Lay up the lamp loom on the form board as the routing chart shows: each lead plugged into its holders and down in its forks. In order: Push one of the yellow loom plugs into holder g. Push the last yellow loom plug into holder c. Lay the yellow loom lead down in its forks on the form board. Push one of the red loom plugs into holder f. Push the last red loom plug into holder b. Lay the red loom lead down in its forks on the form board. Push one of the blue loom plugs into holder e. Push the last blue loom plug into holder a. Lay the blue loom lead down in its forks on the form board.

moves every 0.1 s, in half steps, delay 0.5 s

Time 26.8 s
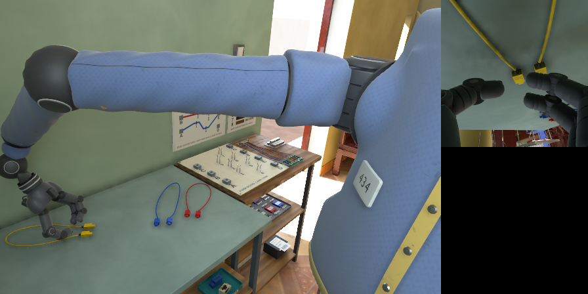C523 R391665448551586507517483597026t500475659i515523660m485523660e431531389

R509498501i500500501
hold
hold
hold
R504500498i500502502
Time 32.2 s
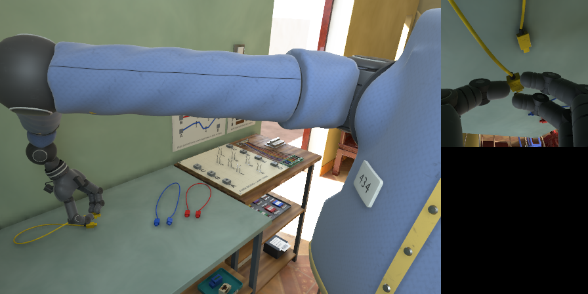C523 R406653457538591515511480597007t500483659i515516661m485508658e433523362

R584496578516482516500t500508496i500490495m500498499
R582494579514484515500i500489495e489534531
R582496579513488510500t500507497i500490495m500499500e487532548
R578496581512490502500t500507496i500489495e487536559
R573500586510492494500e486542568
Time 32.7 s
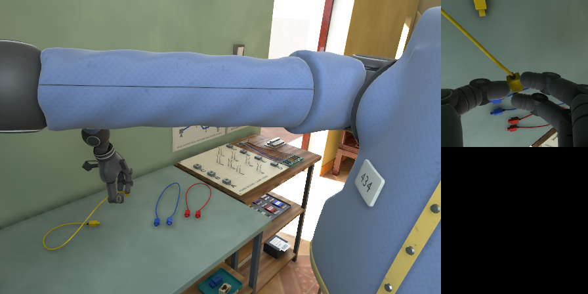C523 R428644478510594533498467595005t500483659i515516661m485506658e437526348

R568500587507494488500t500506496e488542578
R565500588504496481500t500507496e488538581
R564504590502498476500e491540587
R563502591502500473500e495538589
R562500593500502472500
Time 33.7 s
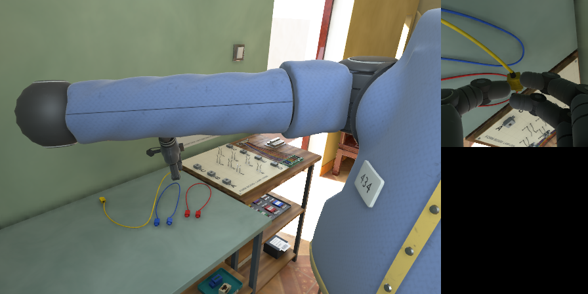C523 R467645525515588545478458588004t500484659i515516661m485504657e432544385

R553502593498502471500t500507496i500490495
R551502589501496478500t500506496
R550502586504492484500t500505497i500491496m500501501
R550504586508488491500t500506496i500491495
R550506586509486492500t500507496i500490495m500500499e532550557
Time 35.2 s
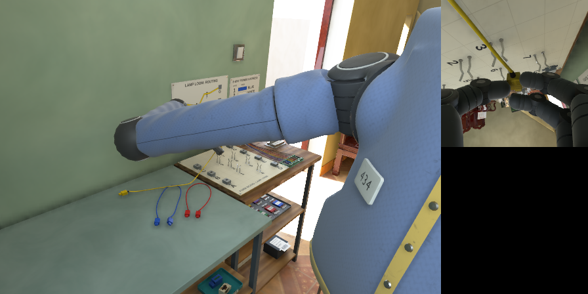C523 R506649595555565553451473583004t500483660i515516661m485504657e450578439

hold
R502496497
hold
hold
hold
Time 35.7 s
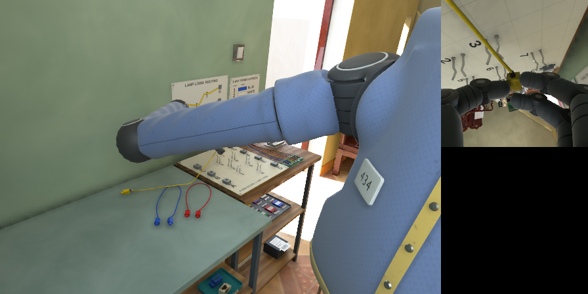C523 R506649595554564554450472582006t500483660i515515661m485506659e450579439

hold
hold
hold
R508500498
R514504499500498500500
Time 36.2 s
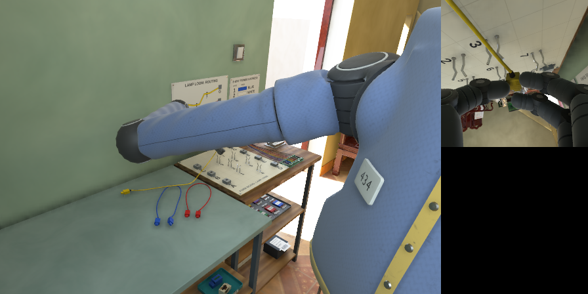C523 R506649595554564554450472582006t500482660i515515661m485507659e450579439

R519506499
R517504498
R513500498
hold
hold
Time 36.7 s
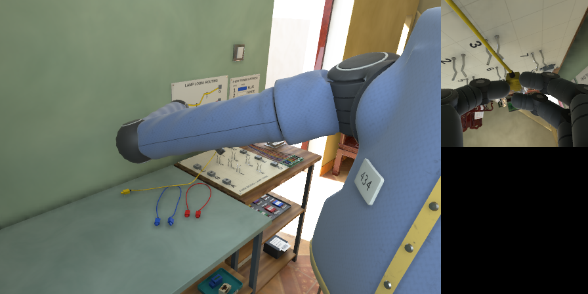C523 R507649595554564554450472582006t500482660i515515661m485507659e450580439

hold
hold
hold
R501496498
hold
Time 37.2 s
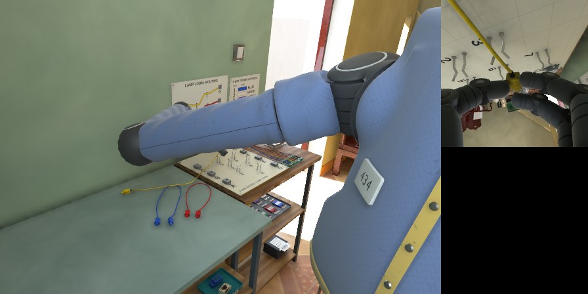C523 R510651595554564555450473582006t500482660i515515661m485507659e451581439

hold
R502496497
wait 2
R506504497
R509514496499498502500e506506510
R509518501e507506511
R507516508500494500500
R503508515500482500500
R497500517499472502500
R496498516501466503500t500505498
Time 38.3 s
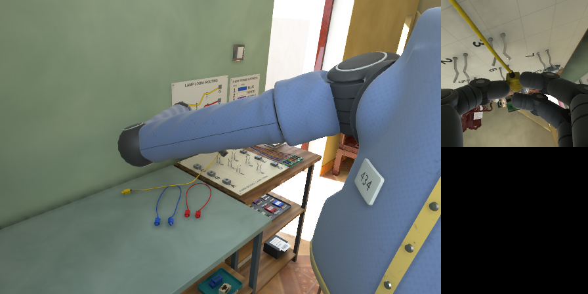C523 R510652595553565555449473582006t500482660i515515661m485507659e451582439

R495502518501466503500i500494497
R494500522502470501500t500505497i500493497
R495492529503476499500t500506496m500499499e515520513
R492480534502490501500t500505497e510494531
R491468541502504501500i500493497m500501500e509474549
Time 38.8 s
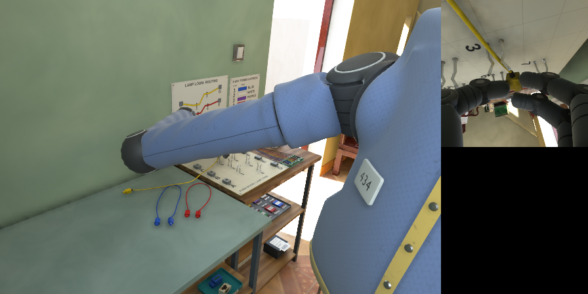C523 R510655599542565563436473571006t500482660i515515661m485507659e453588437

R494468543500516500500m500501501
R500476544500524500500
R505486544500524500500
R509496544500520500500
R509500537
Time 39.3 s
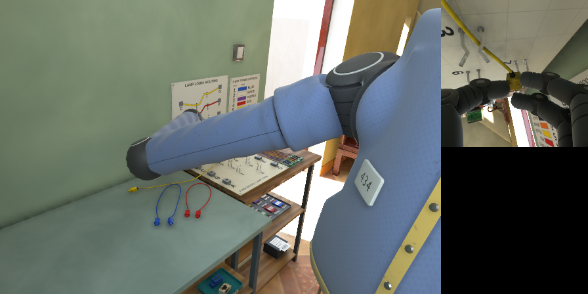C523 R507653607532565569425472561006t500483660i515515661m485506658e455592439

R507498525
R506496510
hold
hold
hold
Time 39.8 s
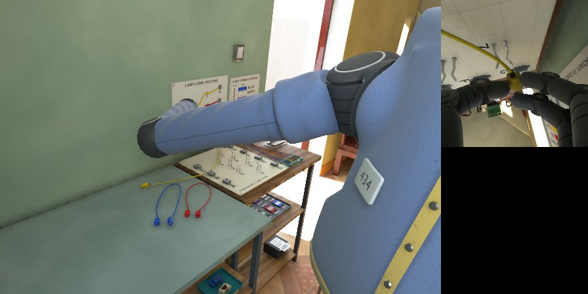C523 R508651620545565562438473574006t500483660i515515661m485507659e460582457

R501498498500502500500
R503498499
R509502496
R515508495500502500500e508504509
R514518496e511506513
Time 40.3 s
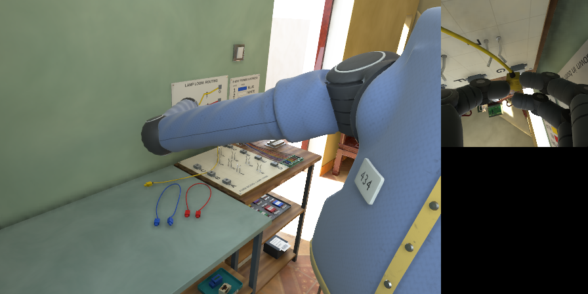C523 R509651622545565562438473573006t500483660i515515661m485507659e461582459

R512526507500502500500
R515522527497510505500
R524514543492518509500
R539506552487520511500i500493496m500499499
R553500556487518511500
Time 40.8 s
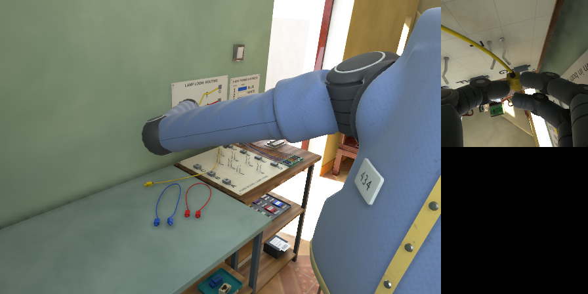C523 R510653621546565561439473575006t500483660i515515661m485507659e462582459

R563494559490512510500i500492496
R565494563492506509500t500506497
R567494564494502506500t500507496i500491495m500498499e609468604
R565496563496500507500e613472592
R547492550506502517500t500508495i500490495m500498499e577478563
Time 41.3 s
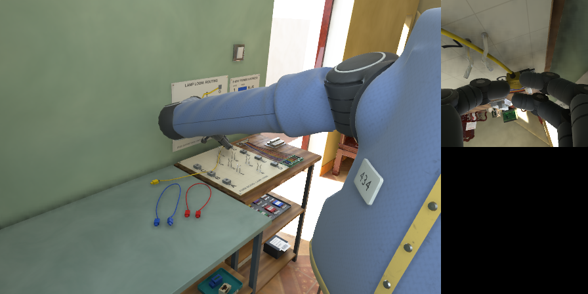C523 R518658633550572549452475584006t500483660i515515661m485507659e475572481

R521490533514506531500e534482529
R487486511522512545500e488474500
R472484496526518554500
R471484483525520561500
R481484477523520561500
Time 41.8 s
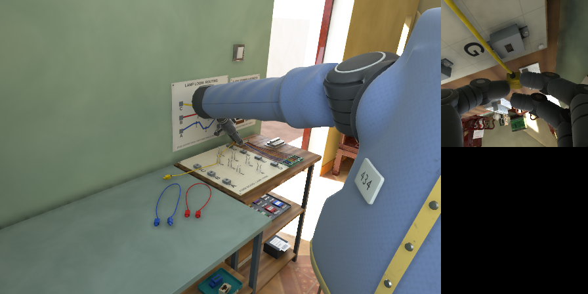C523 R534658650545577545458474587005t500483660i515515661m485505658e497564502

R485488473518520561500
R490490473514520561500e507442516
R493492475509518561500e527440529
R494496478506516559500e538450533
R495500481502516557500t500507496e551458540
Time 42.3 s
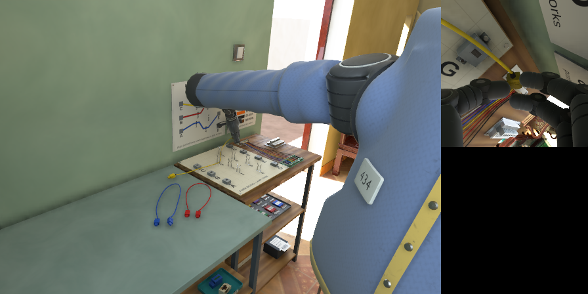C523 R528655650514581557493444582005t500483660i515515661m485504657e487553499

R496500484500514556500t500508496e564466546
R497502485498512556500i500490494e577476551
R496500484494510554500e588478552
R497502485492508555500i500489494
R496502484489508556500
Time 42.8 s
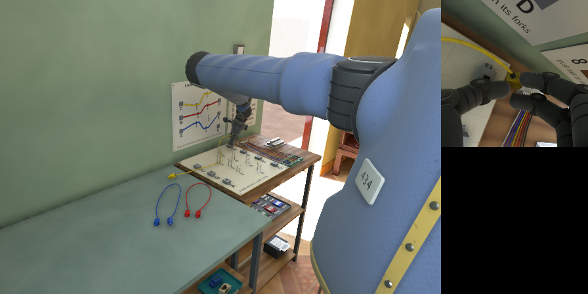C523 R525654645485576563534444575004t500483660i515515661m485504657e489539502

R497502485487506555500
R493502484484504556500
R495502485483502555500
R497500485482500552500e652528548
R498496487483498541500e650522540
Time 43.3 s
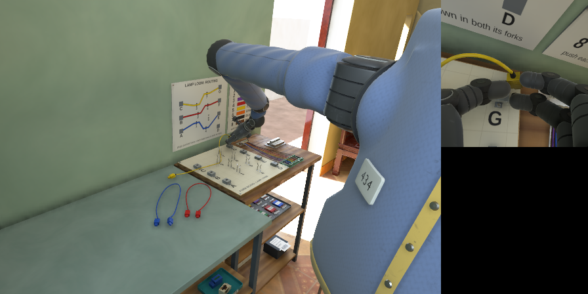C523 R523656641454562564567477570004t500483660i515516661m485504657e510530515

R499494490488496530500e637520530
R499496490493496517500
hold
R499494495t500506496i500490494
Rt500504497i500492495m500502501
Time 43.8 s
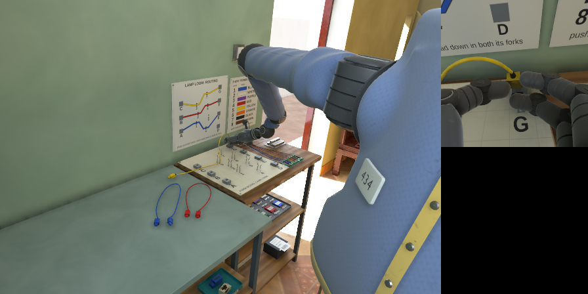C523 R520657638432545559571519567004t500483660i515516661m485504657e538533525

Rt500503498i500492496
R502496497497498494500m500502501
R504494498492498486500e496490500
R503492499488498481500
R504494500487496479500
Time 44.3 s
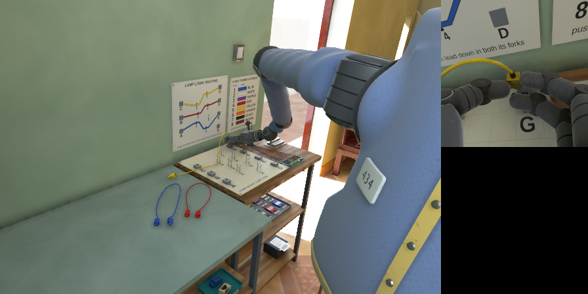C523 R520657637429541556569526568005t500483660i515515661m485505658e546534527

R504494500488496477500t500505497
R506492501488498477500t500504498i500493497
R504492500488498477500i500493496
R504496500490496481500
R502500501494498490500
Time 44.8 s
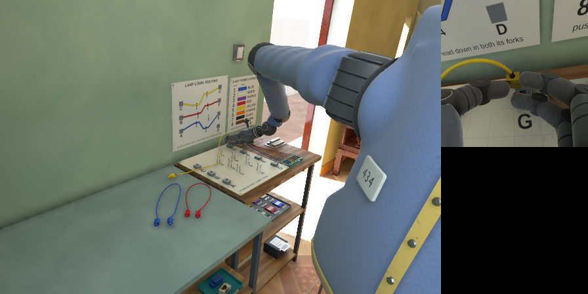C523 R521657638433554551570523567006t500482660i515515661m485506658e539531525

R500504500
R499508497i500494497
R499508497
R499506497
R500504496499500497500
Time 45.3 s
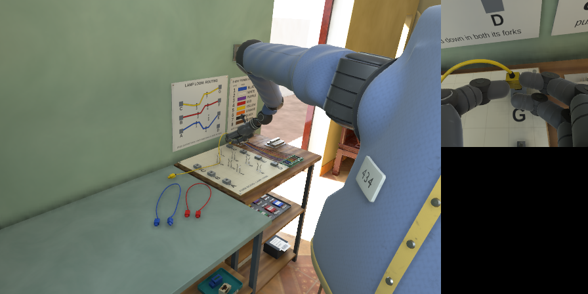C523 R522657639442569544572518567006t500482660i515515661m485506658e530530523

R503504495494500487500t500505497
R504504493487500479500t500506497i500493497e494502499
R502500492484500472500i500492496m500499499e486500497
R506500494483500469500t500507496e485504494
R505500496483500469500t500508495m500498499e485520494
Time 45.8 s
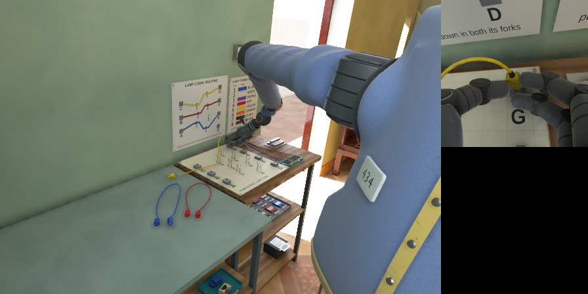C523 R521659639443570543572517567006t500482660i515515660m485506658e531530523

R506500494484500472500t500509495i500491495
R506500494489500482500i500491496
Rm500499500
hold
hold
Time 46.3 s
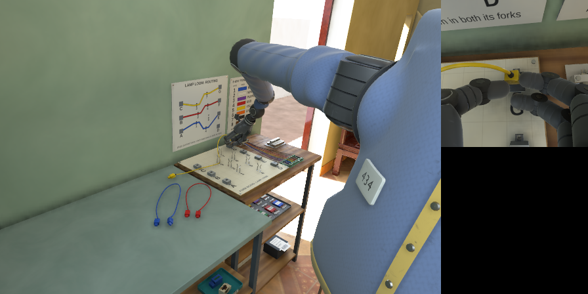C523 R522660638459585534575510566005t500482660i515515660m485506658e525529521

R501502498i500490495
R501506498t500510494m500499499
R501510498
R501510498
R501508498
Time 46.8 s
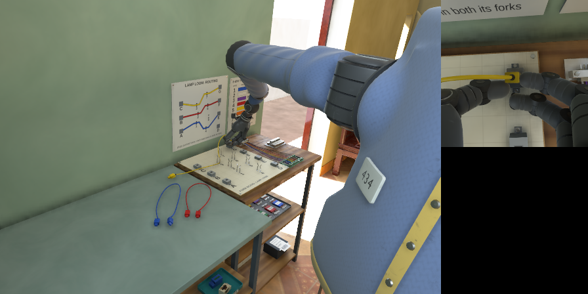C523 R523661638468590529576506565004t500483660i515515660m485504657e521531520

hold
hold
R502502497
hold
hold
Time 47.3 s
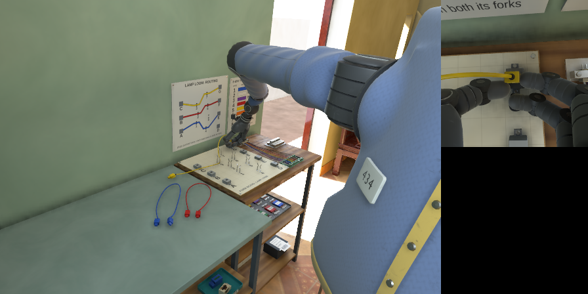C523 R523662638468590529576506565004t500483660i515515660m485503657e522532520

hold
R502506497
R502508497
R502510497
hold
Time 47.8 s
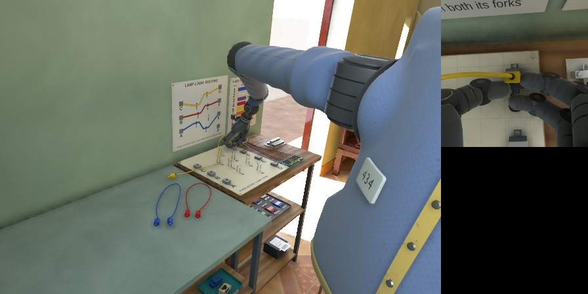C523 R523663638468590529576506565004t500483659i515515660m485503657e523532520

hold
hold
R501496498
hold
hold
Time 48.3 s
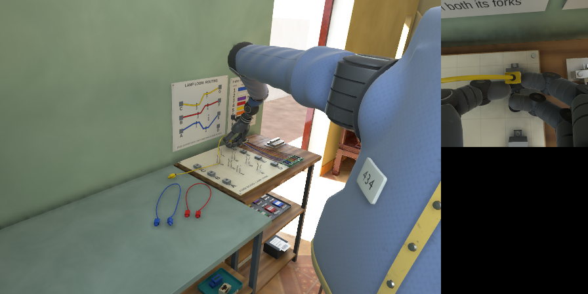C523 R523663638468590529576506565004t500483658i515516660m485503657e523532520

hold
R502492497
hold
hold
hold
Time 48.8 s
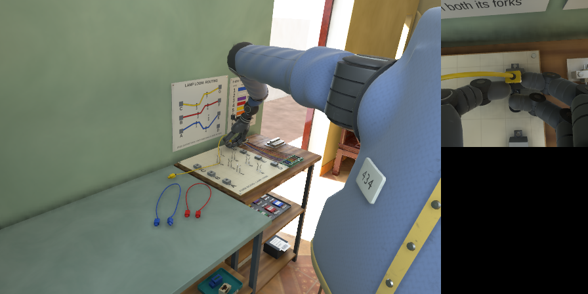C523 R522663638468590528576506565004t500484658i515516660m485503657e523532520

R502492497
hold
hold
hold
hold
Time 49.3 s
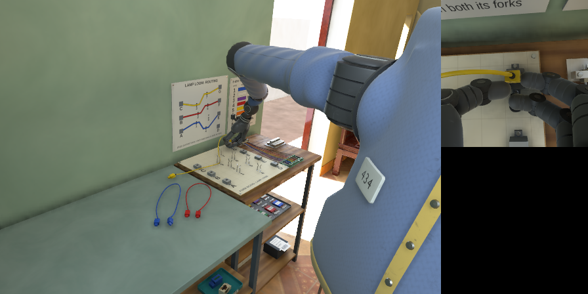C523 R522663638468590528576506565003t500484659i515516661m485503657e522531520

Rt500507496i500490495
Rt500503498i500496498
Rt500499500i500501500m500501500
Rt500498500i500502500m500502500
Rt500497500i500504500m500504500
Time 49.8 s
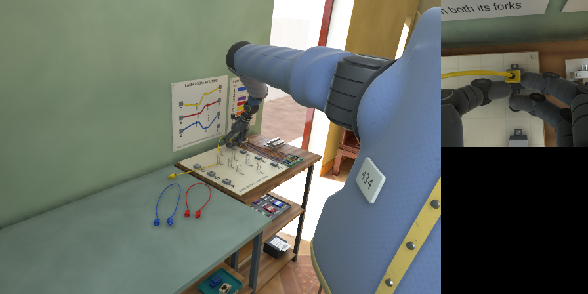C523 R523662638468590529576506565003t500484659i515516660m485503657e522531520

Rt500496500i500505500m500505500
Rt500492500i500509500m500515502
Rt500494500i500505500m500515503
Ri500502500m500512503
Ri500499500m500506502
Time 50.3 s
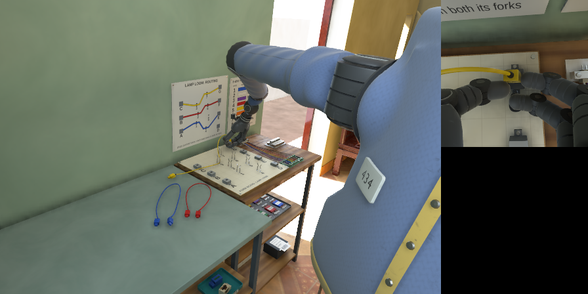C523 R522662638468590529576506565007t500482659i515518660m485505656e522531520

Rm500503501
hold
Rt500501499
R501500494
R500502493
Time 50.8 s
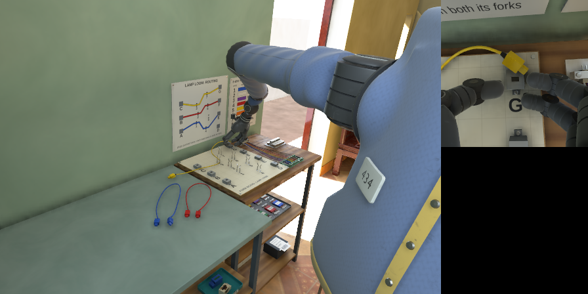C523 R522662638468590529576506565026t500475659i515524660m485521660e522531520

R500502493499498502500
R500498493
R503492495500504500500
R500488496498508499500
R499482495494516499500
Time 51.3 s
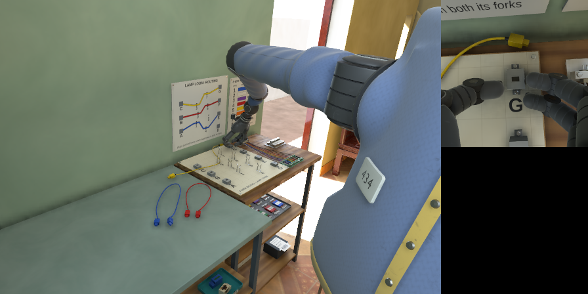C523 R522662638468590529576506565025t500475658i515524660m485523660e522531520

R502478497490522497500
R500474496489526496500
R500474496490526497500
R498478496492520498500
R502486497494514499500
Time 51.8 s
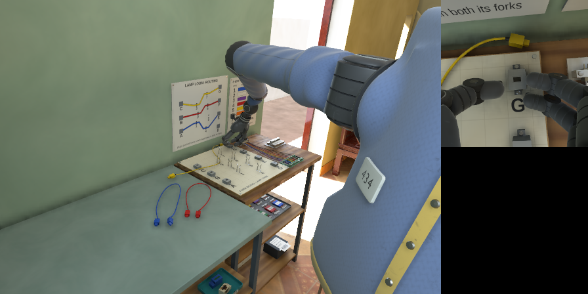C523 R522661638469591528579508560025t500475658i515523660m485523660e520530519

R502492497
R502494497500502500500
R502496497
hold
hold
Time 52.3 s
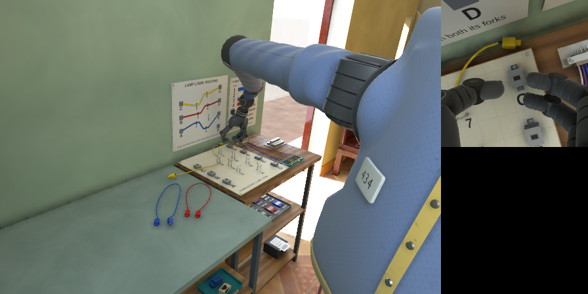C523 R522656638477594526590510542025t500475658i515523660m485523660e517526518

hold
hold
R503496495
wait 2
R498486487495518504500t500502500i500497500m500498500
R495476481490536510500t500505500i500495500m500495500
R488464472485556514500i500495500
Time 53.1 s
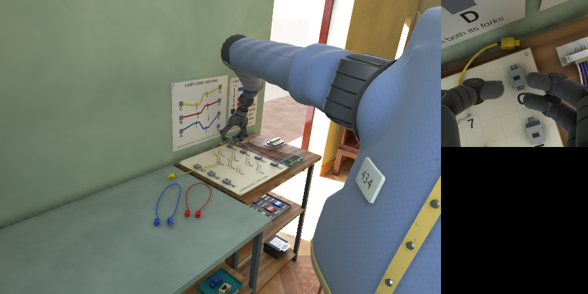C523 R522656638477594526590510541025t500475658i515523660m485523660e517526518

R487458467480570519500t500501499i500498499m500499499
R483460465477578519500t500500501i500498500m500499500
R485466466476580518500t500501499i500497499m500497499
R484474468476580518500t500506497i500494498m500494498
R485480470476582518500t500501500i500499500m500499500e526456503
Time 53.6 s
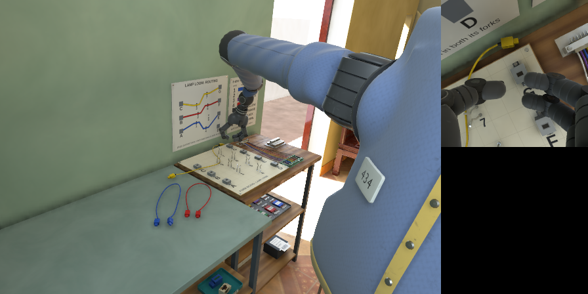C523 R521653635477594526596517523019t500479658i515520660m485520660e515522517

R482482471477582517500i500502501m500502501
R484484472477582517500t500498502
R484486472476582514500
R484488475476582514500
R481490480477582512500
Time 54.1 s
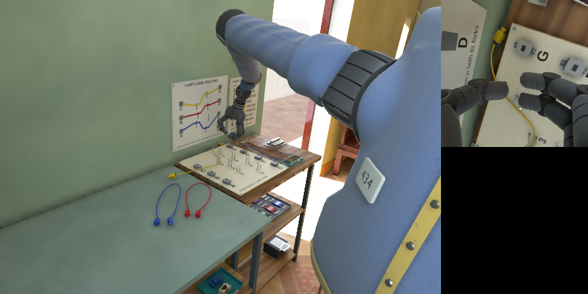C523 R516644626478595522576531442010t500483657i515515659m485515659e513503514

R482496483476582509500
R482500487475584507500
R482504492476584505500
R481506494480584502500
R480512495481584501500
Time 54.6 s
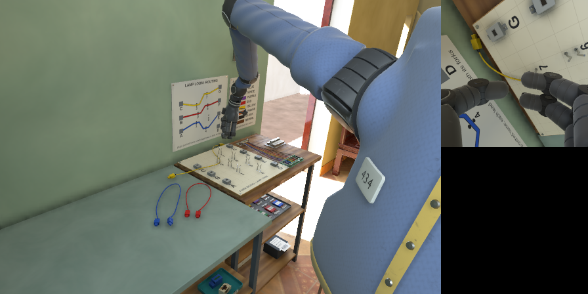C523 R511642620480596518508520402014t500481658i515518660m485518660e518491513

R475524499480584498500
R473538503481582496500
R475542507484568496500
R481538505490550494500
R490520501496528495500
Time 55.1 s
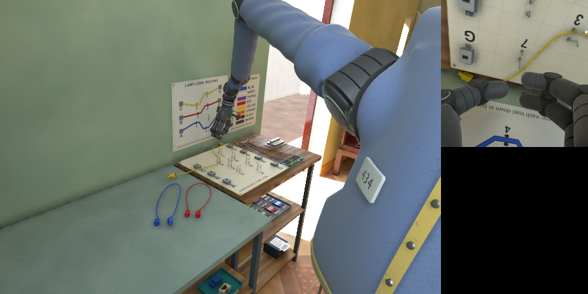C523 R505644618487598512434500425014t500481658i515518660m485518660e526489515

R498502496
hold
hold
hold
hold
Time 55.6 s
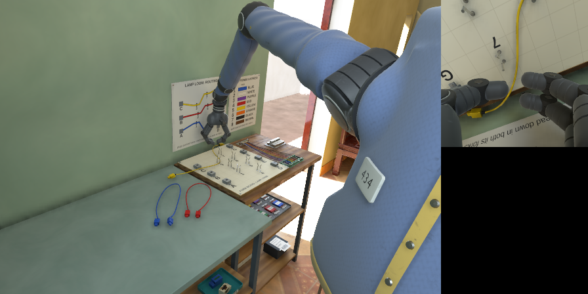C523 R499655619495600504405496470015t500481658i515518660m485518660e530500520

R501498498
R499498497
R499496497
hold
hold
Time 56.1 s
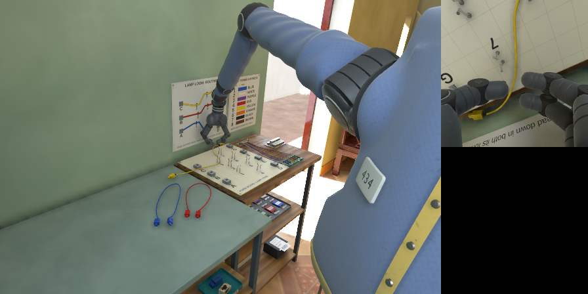C523 R499655619495600504404497471015t500481658i515518660m485518660e530501520

hold
R502506497
R500516496
R499530495498500499500
R499538495
R500534496500502500500
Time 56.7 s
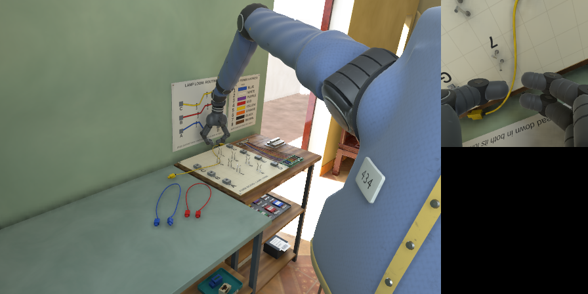C523 R499655619495600504404497471015t500481658i515518660m485518660e530501520

R500524496
R500512496
R501506494
hold
hold
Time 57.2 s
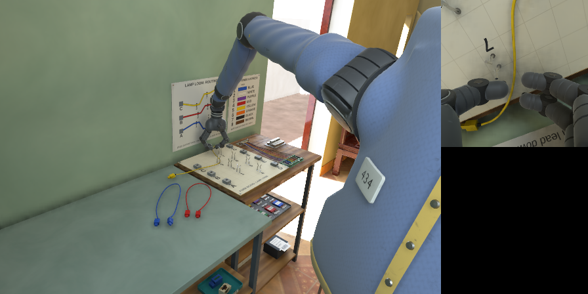C523 R498664619496600503404497471015t500481658i515518660m485518660e530509521

hold
hold
hold
R504492493
hold
